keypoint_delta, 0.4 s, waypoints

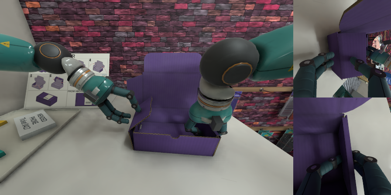R 176 226 243, 21 92 33, 97 -17 -15, 2, tips 0 -6 140, 12 14 146, -12 14 146. L -50 165 266, 73 68 6, 68 -71 -20, 40, tips 0 29 145, 12 -27 147, -12 -29 147. Base. Camera 250, 0 39 92, 100 0 0

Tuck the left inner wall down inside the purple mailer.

R502510500504499497496501499t500509497i500480491m500482491 L546493481470543524445525527t500501500i500500500m500500500 B500500500
